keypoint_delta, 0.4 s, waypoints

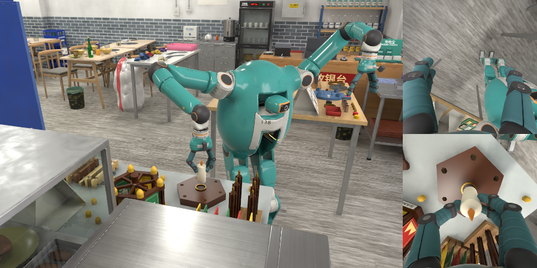R 1 629 1125, 1 100 4, 93 -2 38, 26, tips 0 -22 144, 12 21 146, -12 21 146. L 735 386 1413, 0 100 0, -93 0 -38, 126, tips 0 75 145, 12 -74 147, -12 -74 147. Base. Camera 756, 0 39 92, 100 0 0

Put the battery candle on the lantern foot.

R495512502512500505485501494t500532483i500475490m500475490 L500500500 B500500500
